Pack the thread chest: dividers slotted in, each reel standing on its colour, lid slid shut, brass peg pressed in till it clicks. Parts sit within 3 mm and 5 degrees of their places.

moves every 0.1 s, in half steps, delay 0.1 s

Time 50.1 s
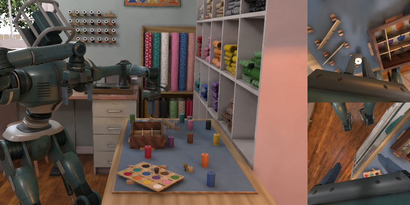C513 R424574588499600500566501575110e369528538 L500610687499600499441499419020e458557750

L510512560501538498500e467500523
L510514562501538498500e465502523
L510516562500536500500
L510516560500536500500
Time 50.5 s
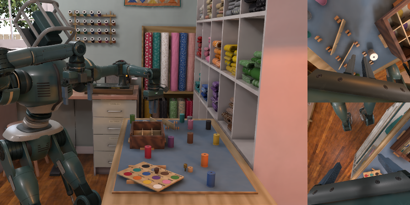C513 R424574588499600500566501575110e369528538 L502613700500600499421499438020e451558755

L510516556500534500500
L507518548500530500500
L506518535501522498500
L504516523501514498500
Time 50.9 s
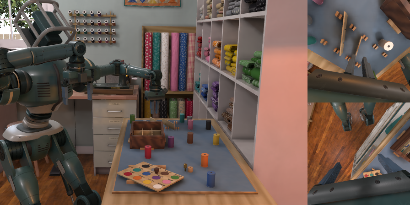C513 R424573588499600500566501575110e369528538 L504617711499600499409499458020e445557758

L502508512
L500502504
hold
hold
L501512498502500501500
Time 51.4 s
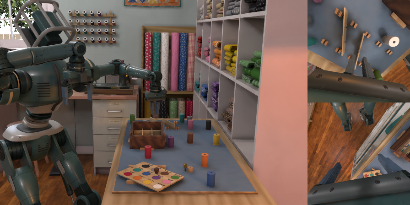C513 R424573588499600500566501575110e369528538 L505618714500600499408499462020e444557759

L501526498
L500536500
L500540500
L500538500
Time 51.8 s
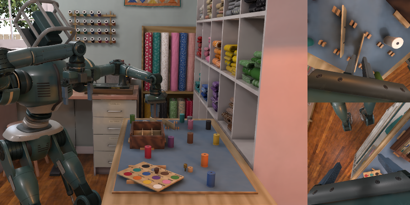C513 R424573588499600500566501575110e369528538 L505623713499600500408499462020e445557758

L500534500
L500526500e502506501
L500520500
L500510500
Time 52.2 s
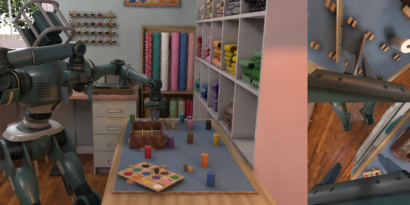C513 R424574588499600500566501575110e369528538 L504631713499600500408499462020e446557758

hold
L500500500
hold
L500500500500500500480
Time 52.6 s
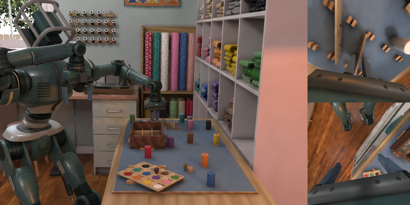C513 R424573588499600500566501575110e369528538 L505632713499600500408499462020e446557758

hold
hold
hold
hold
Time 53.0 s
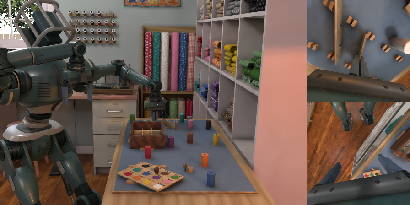C513 R424573588499600500566501575110e369528538 L504632713499600500408499462003e446557758

hold
L500478500
L499456497
L498436484500494500500
L496430466500486500500
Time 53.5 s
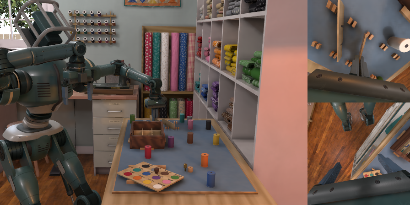C513 R424573588499600500566501575110e369528538 L504627713500600500408500462003e445557758

L494434439499474502500
L492446419499466502500
L491460410500464500500
L491472410500464500500
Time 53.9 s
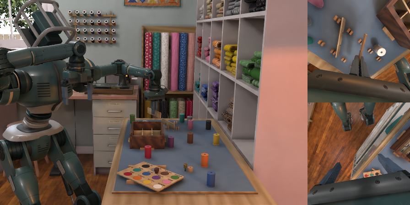C513 R424573588499600500566501575110e369528538 L503614702499600499415499447003e450557756

L491480410500462500500
L491484410500462500500
L491488410500462500500
L491492410499462502500
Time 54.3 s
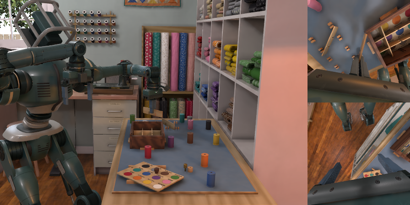C513 R424573588499600500566501575110e369528538 L501608683500600500433500426003e461558748

L491494410500462500500e555498443
Re500496500 L491496410500462500500e552494439
L491498410498462499500e549496436
L491500410498462499500e545500430
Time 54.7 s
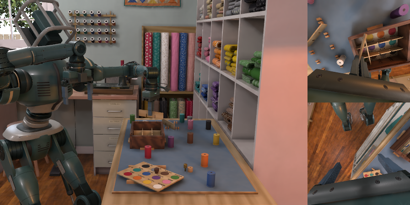C513 R424573588499600500566501575110e369528538 L498607664499600500456500410003e473557735

L491502410500462500500e542496427
L490504412500462500500
L492506419500466500500
L493510432500470500500
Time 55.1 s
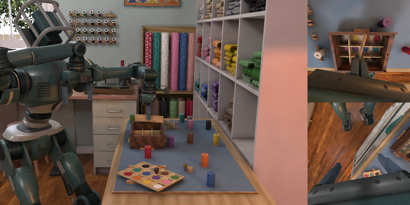C513 R424573588499600500566501575110e369528538 L496607645500600500482500402003e483557719

L494510450498478499500
L496510466498486499500
L498506484500492500500
hold
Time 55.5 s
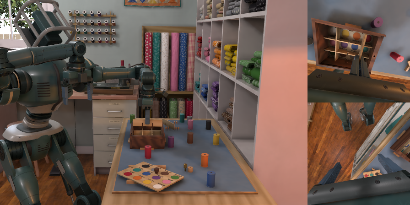C513 R424573588499600500566501575110e369528538 L494609633500600500499500400003e486557709

L500500500
hold
L500502500
L500510500
L502518501498502499500
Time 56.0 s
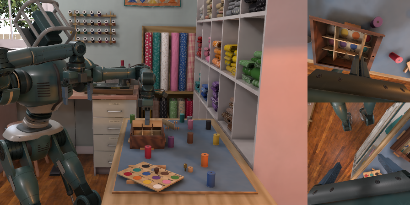C513 R424573588499600500566501575110e369528538 L494610633500600500501500400003e487558708

L502520501
L499520502
L500522500
L500524500
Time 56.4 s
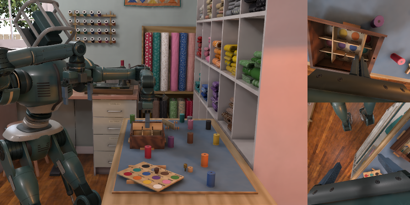C513 R424573588499600500566501575110e369528538 L494614633500600499500499400003e486559709

L500526500
L500528500
L500526500
L500522500
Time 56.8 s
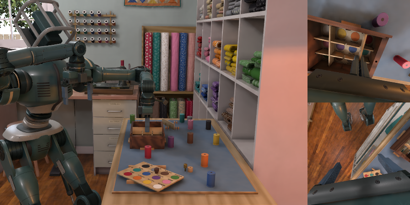C513 R424573588499600500566501575110e369528538 L494619633500600499500499400003e486561709

L500520500
L500522500
L500526500
L500526500
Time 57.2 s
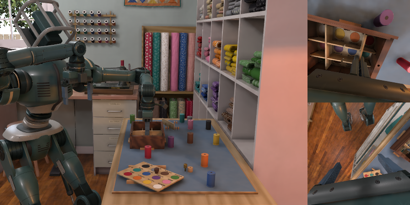C513 R424573588499600500566501575110e369528538 L494624633500600499500499400003e486563708

L498524499
L499520497
L501514498
L500508500
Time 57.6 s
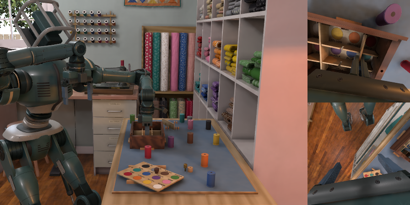C513 R424573588499600500566501575110e369528538 L494629633500600499500499400003e486564708

L500504500
hold
hold
L500500500499500502517
hold
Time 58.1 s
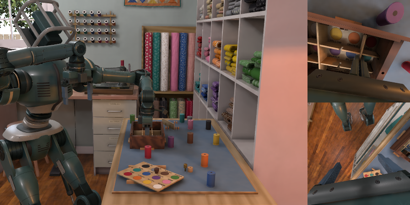C513 R424573588499600500566501575110e369528538 L494630633500600499500499400003e486565708

hold
hold
hold
hold
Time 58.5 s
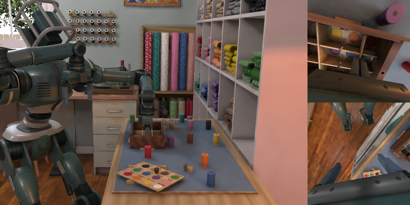C513 R424573588499600500566501575110e369528538 L494630633499600499500499400004e486565708

hold
hold
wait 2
L500484500
L501466498
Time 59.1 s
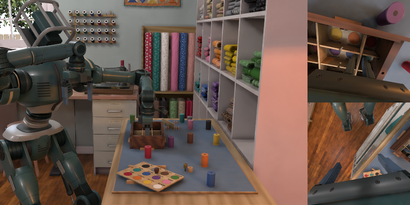C513 R424573588499600500566501575110e369528538 L494630633499600499500499400020e486565708

L501450498
L501442503500502500500
L509444527500512500500
L520452553500524500500
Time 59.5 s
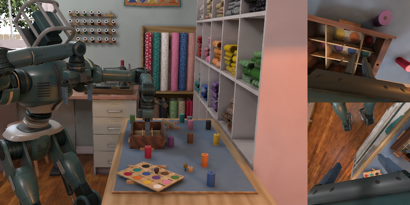C513 R424574588499600500566501575110e369528538 L494621633499600499500499400020e486562709

L530468577500532500500
L532480586500536500500
L534492593500538500500
L534496593500538500500
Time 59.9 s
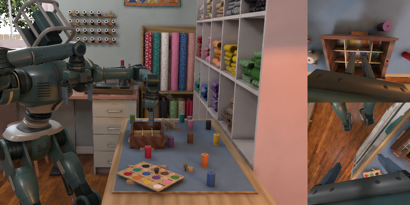C513 R424574588499600500566501575110e369528538 L500613647499600499478499402020e482559721

L534500591500538500500
L534500591501540498500
L534502591501540498500
L533504591502540501500
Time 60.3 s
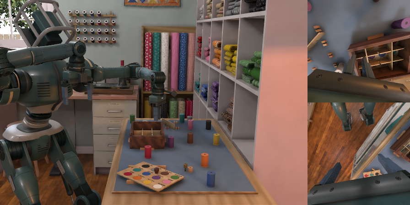C513 R424574588499600500566501575110e369528538 L508613667499600499452498412020e474559735

L534508593502540501500
L532508593501538498500
L533510591501538498500
L533512589501538498500
